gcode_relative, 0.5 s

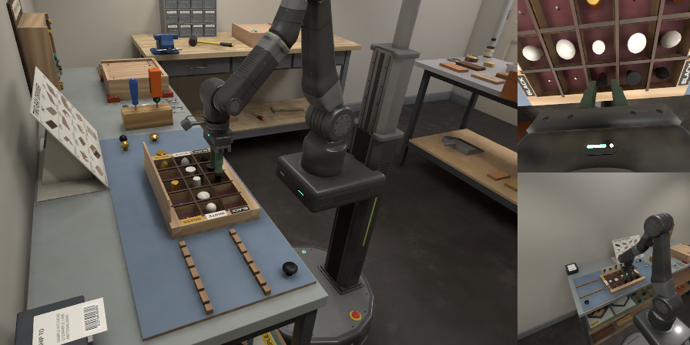R 440 -18 85, 1 1 -100, -2 -100 -1, 27. Base. Camera 781 896 660, -40 -75 -52, -90 44 6

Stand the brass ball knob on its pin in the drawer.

G91 G1 X54.0 Y-82.5 Z18.4 A0.0 B0.0 C0.0 S35.8
